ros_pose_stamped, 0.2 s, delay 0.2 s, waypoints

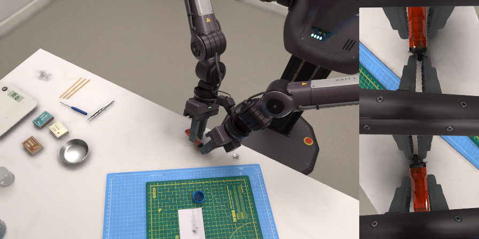R 482 -233 27, 54 14 -83, 82 -32 47, 22. L 503 -188 19, 29 -43 -86, -78 42 -47, 7. Camera 894 -86 765, -50 -25 -83, -49 87 3
right_pose: {position: {x: 0.4819, y: -0.2326, z: 0.0266}, orientation: {x: 0.768, y: 0.571, z: 0.268, w: 0.109}}
right_gripper: {position: 0.0219}
left_pose: {position: {x: 0.5032, y: -0.1881, z: 0.0186}, orientation: {x: -0.468, y: 0.843, z: -0.267, w: 0.021}}
left_gripper: {position: 0.0073}

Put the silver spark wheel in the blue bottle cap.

right_pose: {position: {x: 0.4815, y: -0.2320, z: 0.0254}, orientation: {x: 0.765, y: 0.574, z: 0.273, w: 0.102}}
right_gripper: {position: 0.0000}
left_pose: {position: {x: 0.4992, y: -0.1870, z: 0.0048}, orientation: {x: -0.471, y: 0.844, z: -0.256, w: 0.015}}
left_gripper: {position: 0.0001}
